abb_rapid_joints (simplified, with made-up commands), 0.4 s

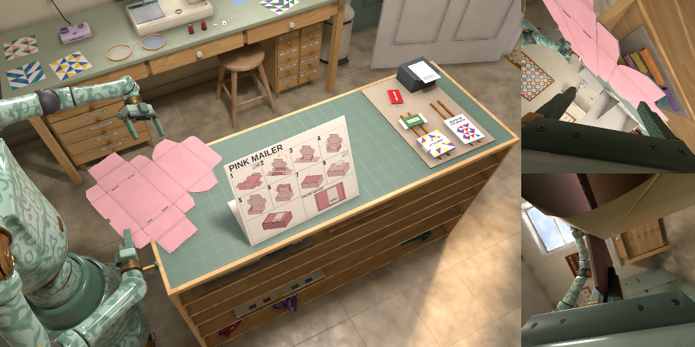R joints -2 31 -31 97 137 -58 4, 313 -55 8, 17 98 -7, -13 -4 -99, 3. L joints 44 43 -39 59 153 -100 150, 511 265 80, 2 -92 -40, 79 26 -56, 110. Torso joints 348. Base. Camera 466 -852 1220, 24 54 -81, 89 -45 -4
T_ROB_R: MoveAbsJ [-2.5,30.7,-30.5,96.5,137.0,-58.3,3.7], v10, fine, tool0;
T_ROB_R: g_MoveTo 2.8;
T_ROB_L: MoveAbsJ [44.3,43.2,-39.0,58.7,153.0,-99.6,149.8], v10, fine, tool0;
T_ROB_L: g_MoveTo 109.6;
Set_torso [348.2];
Set_base [0.0,0.0,0.0];

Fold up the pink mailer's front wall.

T_ROB_R: MoveAbsJ [15.7,45.5,-50.5,109.2,119.0,-42.1,56.2], v200, fine, tool0;
T_ROB_R: g_MoveTo 0.5;
Set_base [0.0,-0.1,0.0];
